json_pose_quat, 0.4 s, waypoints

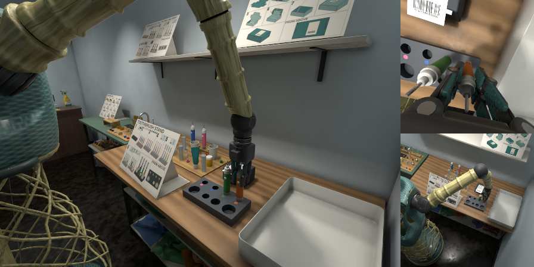R 582 -649 934, 0 0 -100, -8 -100 0, 25. Base. Camera 7 -945 1335, 72 62 -32, 65 -76 -2
{"arm": {"position": [0.582, -0.649, 0.934], "rotation": [0.002, 0.999, -0.041, 0.002], "gripper": 0.025}, "base": [0.000, 0.000, 0.000]}

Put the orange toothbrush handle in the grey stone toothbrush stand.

{"arm": {"position": [0.581, -0.649, 0.928], "rotation": [0.000, 0.999, -0.041, 0.003], "gripper": 0.000}}
